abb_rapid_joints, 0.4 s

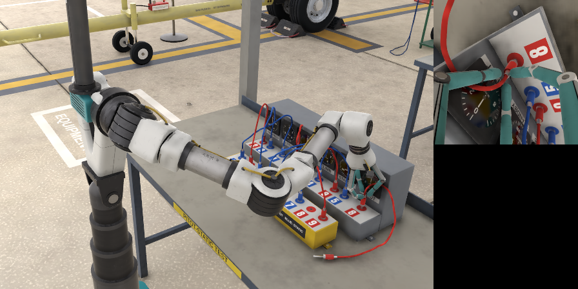R joints 61 56 -52 86 65 -82 -99, 702 -465 129, 34 1 -94, -49 85 -17, 16, tips 0 -14 198, 12 7 198, -13 9 198. Torso joints 378. Base. Camera -406 -1242 1020, 49 72 -49, 83 -56 1
MoveAbsJ [61.0,56.4,-52.1,86.2,65.3,-81.6,-98.9], vmax, fine, tool0;
g_MoveTo 16.4;
Set_thumb [0.0,-13.9,197.9];
Set_index [12.3,6.6,198.0];
Set_middle [-13.2,8.7,198.4];
Set_torso [377.7];
Set_base [0.0,0.0,0.0];

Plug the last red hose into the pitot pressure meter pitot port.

MoveAbsJ [61.0,56.3,-52.1,86.1,65.2,-81.6,-98.9], vmax, fine, tool0;
g_MoveTo 23.6;
Set_thumb [0.0,-20.0,199.8];
Set_index [15.1,8.4,198.9];
Set_middle [-15.0,8.7,199.2];
